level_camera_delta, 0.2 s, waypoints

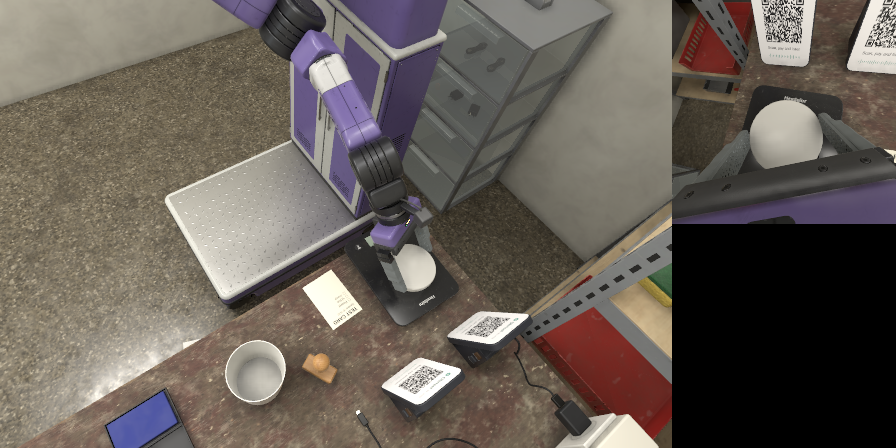R 223 755 366, 43 86 -28, -56 0 -83, 102. Camera 823, 7 85 52, 100 -8 0

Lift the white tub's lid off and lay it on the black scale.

R500503500500500500496
